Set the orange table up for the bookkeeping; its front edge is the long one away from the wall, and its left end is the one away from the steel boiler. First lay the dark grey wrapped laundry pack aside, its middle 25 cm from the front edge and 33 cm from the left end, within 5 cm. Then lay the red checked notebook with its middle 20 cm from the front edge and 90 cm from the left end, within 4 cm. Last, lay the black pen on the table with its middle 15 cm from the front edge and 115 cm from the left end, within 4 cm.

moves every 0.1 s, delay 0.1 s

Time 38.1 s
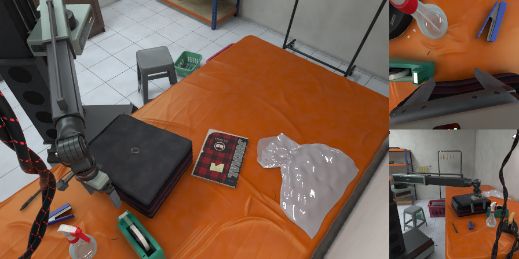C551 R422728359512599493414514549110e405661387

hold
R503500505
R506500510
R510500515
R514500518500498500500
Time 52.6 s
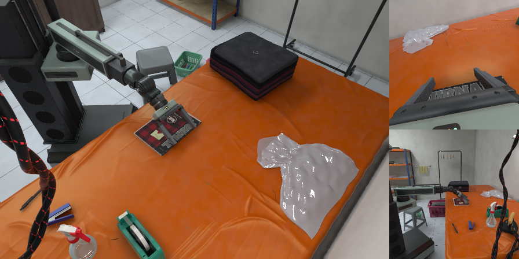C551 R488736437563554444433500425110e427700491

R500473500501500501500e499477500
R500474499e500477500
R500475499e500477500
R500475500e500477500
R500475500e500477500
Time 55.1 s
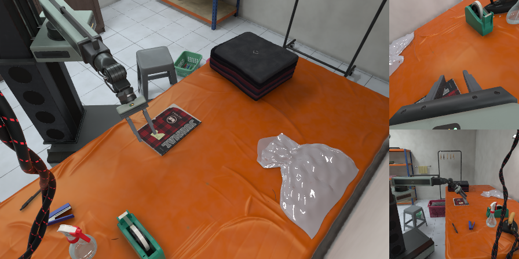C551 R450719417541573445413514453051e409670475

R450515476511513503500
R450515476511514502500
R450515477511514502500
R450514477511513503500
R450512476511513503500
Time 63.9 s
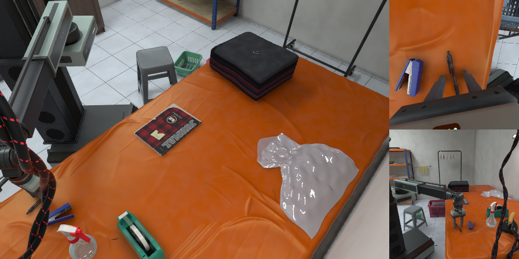C551 R357745367500600500409500542050e354677392

R500500500500500500460
R500500500500500500482
hold
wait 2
R500498500
R500492500e500492500
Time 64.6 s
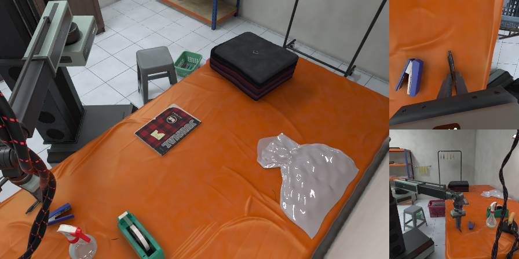C551 R357745367500600500409500542013e354677392

R500484500e500485500
R500480500e500480500
R500482500e500482500
R500490500e500490500
hold
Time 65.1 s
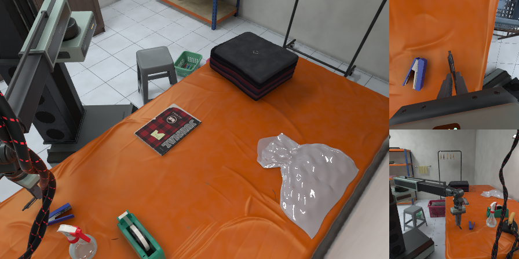C551 R357737367500600500409500542013e354670392

R500500500
hold
hold
R511500509
R523500519
R535500528
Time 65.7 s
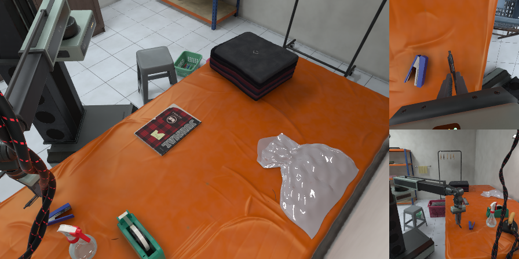C551 R360737370500600500409500542013e355669393

R542500533
R545500536
R546500536
R545500535
R545500536
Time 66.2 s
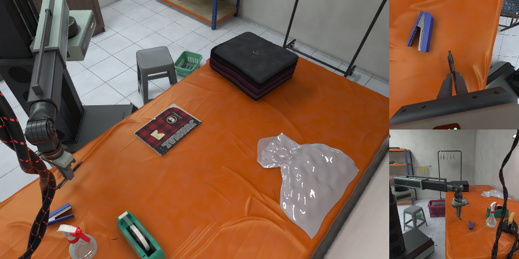C551 R382737388500600500409500542013e374669410

R545500536
R546500536
R546500535
R544500534
R536500528
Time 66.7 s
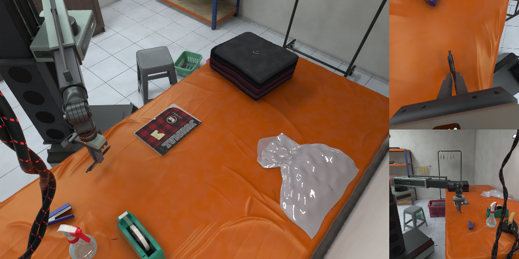C551 R406737407499600500409500542013e394669428

R526500521
R513500511
R504500504
hold
hold
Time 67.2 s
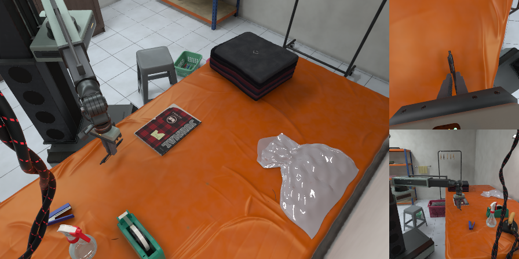C551 R415737414500600500409500542013e403669436

R500502499
R500509500e501509500
R500516500e501516501
R500519500e501520501
R500516500e500516500
R500509500e500509500
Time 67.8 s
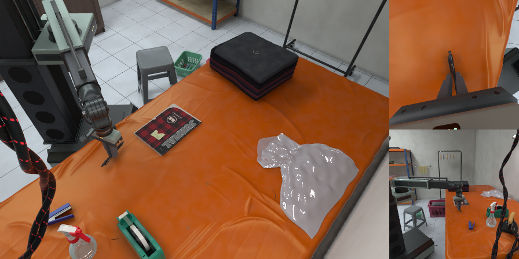C551 R415742414500600500409500542013e403675436

hold
hold
R500499500500500500527
hold
hold
hold
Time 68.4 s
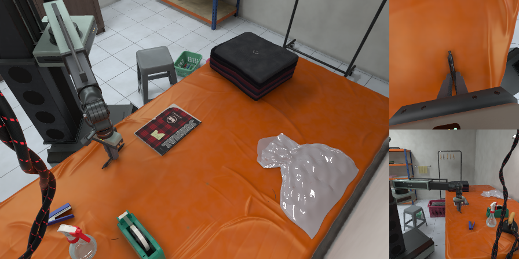C551 R415744414500600500409500542013e403677436

hold
hold
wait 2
R500498500
R500493500e500493501
R500485500e500485501
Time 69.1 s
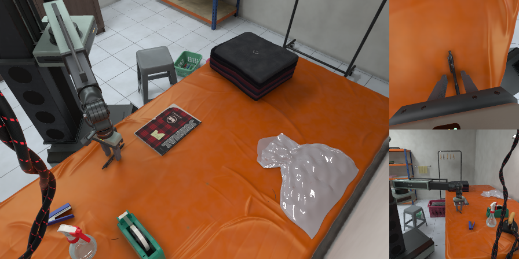C551 R415744414500600500409500542040e403677436

R500477500e501480501
R500472500e501477501
R500471500e500477501
R500470500e500477501
R500471500e500477501
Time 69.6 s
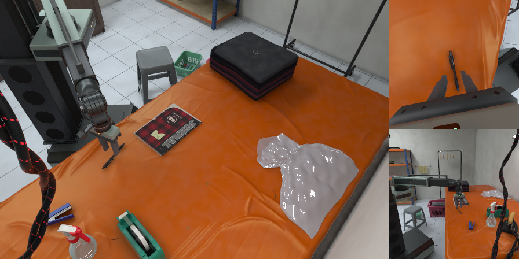C551 R415734414500600500409500542040e403667436

R500470500e500477501
R500471500e500477501
R500475500e500477501
R500482500e500482501
hold
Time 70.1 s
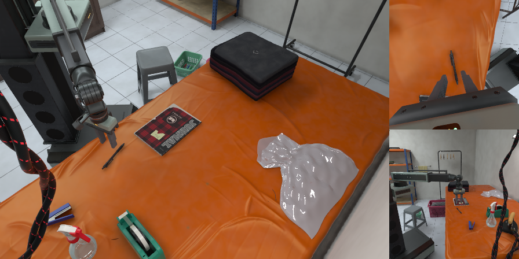C551 R415721414500600500409500542040e403654436

hold
hold
hold
hold
hold
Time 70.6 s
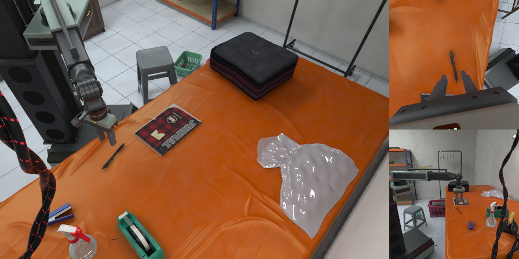C551 R415719414500600500409500542040e403652436

hold
hold
hold
hold
hold
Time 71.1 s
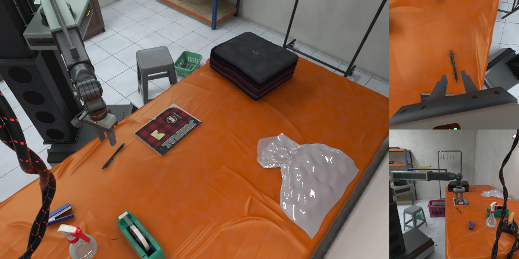C551 R415719414500600500409500542040e403652436

done
